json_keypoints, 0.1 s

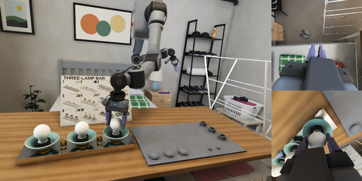R -182 -639 108, -1 0 -100, 94 -34 -1, 64. L 438 301 271, 47 13 -87, -4 -98 -17, 14. Base. Camera -182 -1288 446, 12 96 -26, 99 -10 8
{"right": {"points": [-181.0, -639.8, 228.1, -221.3, -625.2, 108.3, -142.3, -653.7, 107.8]}, "left": {"points": [380.6, 285.8, 375.3, 436.8, 284.3, 268.0, 438.3, 317.8, 273.7]}, "base": [0.0, 0.0, 0.000]}

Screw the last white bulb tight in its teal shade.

{"right": {"points": [-182.0, -639.3, 227.8, -223.7, -644.4, 107.9, -140.3, -634.4, 107.8]}, "left": {"points": [380.6, 285.9, 375.4, 436.9, 284.4, 268.1, 438.4, 317.9, 273.8]}, "base": [0.1, 0.0, 0.000]}
